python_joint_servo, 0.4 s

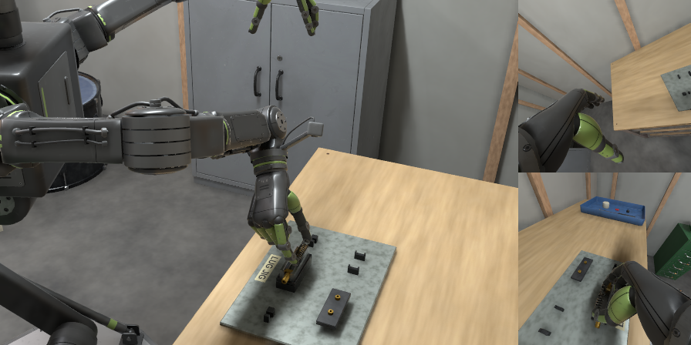R joints 101 19 -114 86 -105 104 6, 554 -192 70, 47 -13 -87, -36 -93 -6, 32, tips 15 14 124, 15 77 125, 6 44 64, -10 41 57, -21 41 52. L joints 112 37 -71 92 -102 100 -128, 516 168 345, 0 0 -100, -100 0 0, 96, tips 15 12 123, 21 -106 124, 4 -106 125, -13 -107 122, -28 -104 102. Torso joints 306. Camera 507 -1070 737, -2 86 -51, 100 3 1
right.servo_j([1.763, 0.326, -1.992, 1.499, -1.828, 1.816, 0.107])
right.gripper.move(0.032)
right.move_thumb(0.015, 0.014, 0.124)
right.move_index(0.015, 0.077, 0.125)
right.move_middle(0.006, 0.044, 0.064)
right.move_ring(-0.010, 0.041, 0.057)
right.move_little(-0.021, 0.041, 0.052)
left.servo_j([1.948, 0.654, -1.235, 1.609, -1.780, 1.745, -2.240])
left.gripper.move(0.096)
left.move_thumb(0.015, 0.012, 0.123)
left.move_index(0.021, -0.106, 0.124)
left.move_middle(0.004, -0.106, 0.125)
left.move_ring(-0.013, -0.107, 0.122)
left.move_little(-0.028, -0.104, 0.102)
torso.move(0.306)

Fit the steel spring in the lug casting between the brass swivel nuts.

right.servo_j([1.772, 0.348, -2.001, 1.545, -1.811, 1.812, 0.127])
right.gripper.move(0.017)
right.move_thumb(0.015, 0.028, 0.122)
right.move_index(0.016, 0.064, 0.123)
right.move_middle(0.006, 0.045, 0.063)
right.move_ring(-0.010, 0.043, 0.056)
right.move_little(-0.022, 0.042, 0.051)
left.servo_j([1.948, 0.653, -1.236, 1.607, -1.781, 1.745, -2.242])
